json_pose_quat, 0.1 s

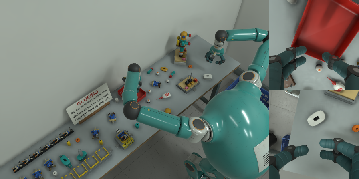R 389 -316 120, -1 -1 -100, 93 36 -1, 19, tips 0 -19 130, 12 17 131, -12 17 131. L 568 218 77, -1 -1 -100, 42 -91 1, 31, tips 0 24 145, 12 -23 146, -12 -24 146. Base. Camera -233 862 1475, 47 -38 -80, -65 -76 -3
{"right": {"position": [0.389, -0.316, 0.120], "rotation": [0.000, -0.566, -0.825, 0.005], "gripper": 0.019, "thumb": [0.000, -0.019, 0.130], "index": [0.012, 0.017, 0.131], "middle": [-0.012, 0.017, 0.131]}, "left": {"position": [0.568, 0.218, 0.077], "rotation": [0.004, 0.977, 0.214, -0.004], "gripper": 0.031, "thumb": [0.000, 0.024, 0.145], "index": [0.012, -0.023, 0.146], "middle": [-0.012, -0.024, 0.146]}, "base": [0.000, 0.000, 0.000]}

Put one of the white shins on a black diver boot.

{"left": {"position": [0.606, 0.263, 0.079], "rotation": [0.003, 0.935, 0.354, -0.002], "thumb": [0.000, 0.025, 0.145], "middle": [-0.012, -0.023, 0.146]}}
